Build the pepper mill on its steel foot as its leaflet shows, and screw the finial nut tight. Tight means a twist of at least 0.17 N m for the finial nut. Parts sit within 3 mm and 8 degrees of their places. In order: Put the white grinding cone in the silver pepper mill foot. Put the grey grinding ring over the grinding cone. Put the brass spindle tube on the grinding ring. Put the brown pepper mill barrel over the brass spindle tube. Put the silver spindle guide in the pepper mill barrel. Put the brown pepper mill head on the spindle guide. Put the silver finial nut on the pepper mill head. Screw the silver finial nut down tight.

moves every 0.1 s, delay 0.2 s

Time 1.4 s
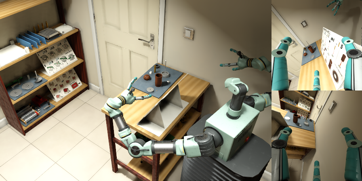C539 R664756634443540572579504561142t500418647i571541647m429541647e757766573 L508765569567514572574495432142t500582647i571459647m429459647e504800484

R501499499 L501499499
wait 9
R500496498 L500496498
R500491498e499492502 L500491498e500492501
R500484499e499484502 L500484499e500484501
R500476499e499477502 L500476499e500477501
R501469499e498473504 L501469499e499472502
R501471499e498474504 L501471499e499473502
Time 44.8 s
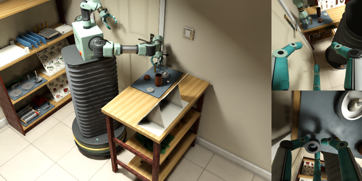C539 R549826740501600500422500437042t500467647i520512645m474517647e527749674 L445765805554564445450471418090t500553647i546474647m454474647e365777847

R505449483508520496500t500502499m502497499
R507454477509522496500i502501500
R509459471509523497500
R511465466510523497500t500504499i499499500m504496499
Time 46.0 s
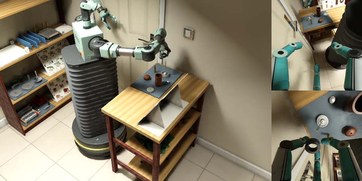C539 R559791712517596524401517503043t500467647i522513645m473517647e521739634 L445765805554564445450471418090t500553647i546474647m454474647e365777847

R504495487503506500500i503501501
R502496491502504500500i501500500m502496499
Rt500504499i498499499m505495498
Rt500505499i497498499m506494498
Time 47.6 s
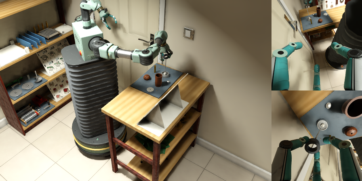C539 R561793707519595526402516513046t500468647i524514646m472517647e519742628 L445765805554564445450471418090t500553647i546474647m454474647e365777847

R499557499i501500500
R499557499
R499551499
R499545499
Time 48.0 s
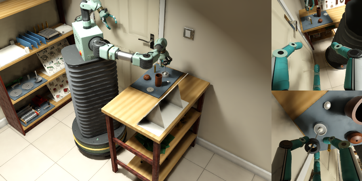C539 R561811708519595526402516513046t500468646i524514646m472517647e519751629 L445765805553564445450471418090t500553647i546474647m454474647e365777847

R498538499i499499499m504495498
R498531499t500504499
R498524499
R499519499t500503499i499500500m503496499
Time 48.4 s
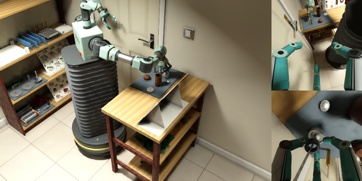C539 R561826708519595526402516513045t500467646i524513645m473516647e519759629 L445765805554564445450471418090t500553647i546474647m454474647e365777847

R499511499t500501500i500500501m501499500
Rt500499500i501501500m499500500
Rt500498500i503501500m498501500
R499499499t500497500i504502500m497501500
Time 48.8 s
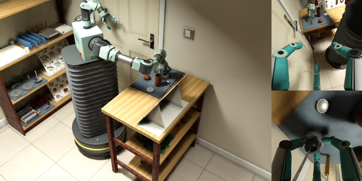C539 R561831708519594527402516513046t500467647i524514646m472517647e518762630 L445765805553564445450471418090t500553647i546474647m454474647e365777847

hold
Rt500499500i504502501m498501500
Ri503502501
Ri503502501
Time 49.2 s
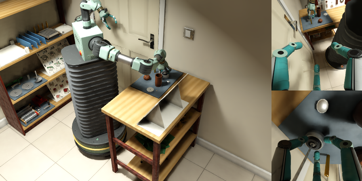C539 R561831708519594527402516513053t500464647i528516646m469518647e518762630 L445765805554564445450471418090t500553647i546474647m454474647e365777847

hold
hold
Ri501501500
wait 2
R500486500
R500472500
R500455500e503475498
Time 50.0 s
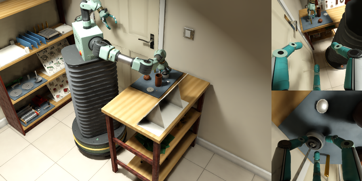C539 R561830708519594526402516513056t500464647i531518646m469518647e518761630 L445765805554564445450471418090t500553647i546474647m454474647e365777847

R499445499
R499439500
R498437500t500504500i497498500m504497500
R494436504498500502500t500505500i496498500m505497500
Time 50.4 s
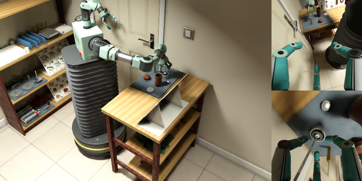C539 R561814708520594527402517513056t500464647i531518646m469518647e519752628 L445765805554564445450471418090t500553647i546474647m454474647e365777846

R489440509495500504500t500509500i493496500m508495500
R477458521492500506500t500505500i496498500m505497500
R467481530489500507500t500505500i496498500m505497500
R462509534488500508500t500505500i496498500m504497500
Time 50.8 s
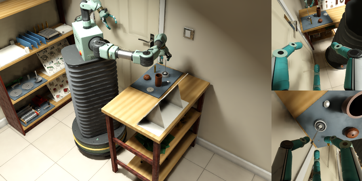C539 R558794710516596523402514513041t500472647i526515646m476514647e521742632 L445765805553564445450471418090t500553647i546474647m454474647e365777846

R464528532488500508500i496498500
R471542525488500508500i496498500
R479547517489500508500t500503499i496497499m506497498
R487543509491500507500t500501500i498499500m501500500
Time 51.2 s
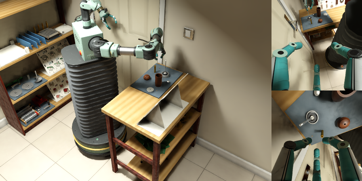C539 R546801721507599509401506511032t500477647i522513646m479512647e525741647 L445765806554564445450471418090t500553647i546474647m454474647e365777847

R493534505494500505500
R497521501t500499500
hold
hold
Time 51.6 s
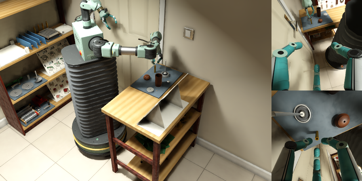C539 R543814724500600500401500511029t500477646i520512646m481511647e527747656 L445765805554564445450471418090t500553647i546474647m454474647e365777846

R499499499500500500500
hold
R500499499
hold
hold
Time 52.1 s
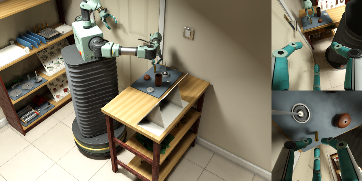C539 R543815724500600500401500511030t500477646i520512646m480511647e527747656 L445765805554564445450471418090t500553647i546474647m454474647e365777846

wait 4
R499499498
hold
hold
hold
R499507499
R499516499
R499523499
